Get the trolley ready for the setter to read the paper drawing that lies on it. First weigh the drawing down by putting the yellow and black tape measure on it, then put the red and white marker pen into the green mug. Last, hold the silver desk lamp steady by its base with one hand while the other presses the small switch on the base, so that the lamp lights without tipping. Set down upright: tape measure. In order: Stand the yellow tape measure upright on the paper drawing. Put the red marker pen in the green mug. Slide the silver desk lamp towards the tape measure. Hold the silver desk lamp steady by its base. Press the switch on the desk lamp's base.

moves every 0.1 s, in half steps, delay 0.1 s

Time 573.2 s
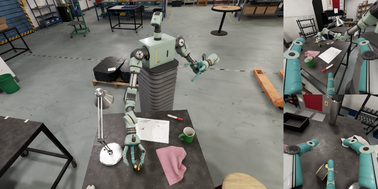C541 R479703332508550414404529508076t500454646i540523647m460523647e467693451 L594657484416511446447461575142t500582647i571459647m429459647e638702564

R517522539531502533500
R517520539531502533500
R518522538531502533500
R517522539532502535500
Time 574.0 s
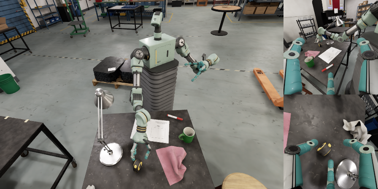C541 R484712345481575437402486513076t500454646i540523647m460523647e479691448 L594657484416511446447461575142t500582647i571459647m429459647e638702563

R502548510524502525500
R492550496517502517500
R488546490510502511500
R488530492
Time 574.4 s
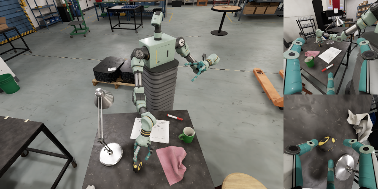C541 R484721346470579447405472511076t500454646i540523647m460523647e485688445 L594657484416511446447461575142t500582647i571459647m429459647e638702564

hold
hold
hold
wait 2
R501498502
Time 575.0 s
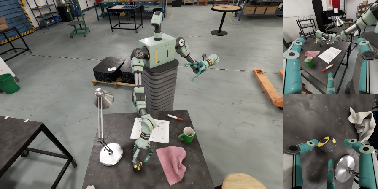C541 R483724345469580448405470511076t500454646i540523647m460523647e485686444 L594657484416511446447461575142t500582647i571459647m429459647e638702564

hold
R501498502
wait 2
R497502499t500505500i496498500m504498500
R494510496
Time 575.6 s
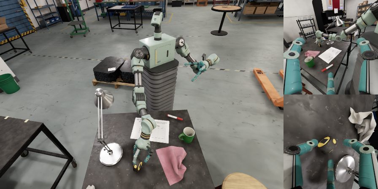C541 R483724345469580448405470511076t500454646i540523647m460523647e485686444 L594657484416511446447461575142t500582647i571459647m429459647e638702564

R489522487t500505500i496498500m504498500
R485530482502498499500t500503499i495497499m505497499
R483532478t500514497i483490495m517490495
R484532480t500504500i496498500m504498500
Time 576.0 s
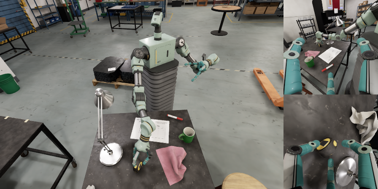C541 R482728342469580449405470510064t500460646i534520646m466520646e485684442 L594657484416511446447461575142t500582647i571459647m429459647e638702564

R488524485500500500500t500503501i499499501m501499501
R491516493t500506500i491495499m509495499
R495506498t500500501i502501501m499501501
hold
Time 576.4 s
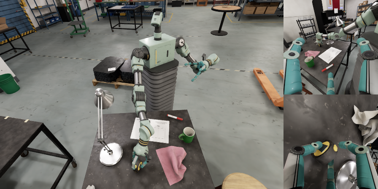C541 R480733339469580449405470510044t500468646i525514645m475514645e485679439 L594657484416511446447461575142t500582647i571459647m429459647e638702564

hold
Rt500504501i497498501m503498501
Rt500512500i490494500m510494500
Rt500512500
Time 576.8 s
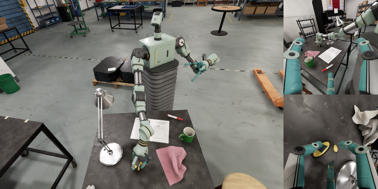C541 R479733339469580449405470510048t500468647i528516647m473516647e485678439 L594657484416511446447461575142t500582647i571459647m429459647e638702564

Rt500505498i494497498m506497498
Rt500513494i485491492m517490491
Rt500523488i474485483m529482481
Rt500529484i469483478m534479475
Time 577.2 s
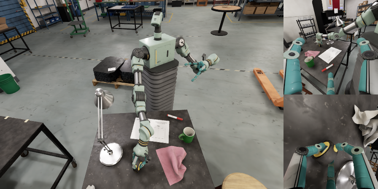C541 R479733339469580449405470510031t500475646i518510644m479513646e485678439 L594657484416511446447461575142t500582647i571459647m429459647e638702564

R500486506t500523489i477487486m526482483
R501478508t500520490i481490489m522484486
R501466508m522483486
R500458511i482490489e492504501
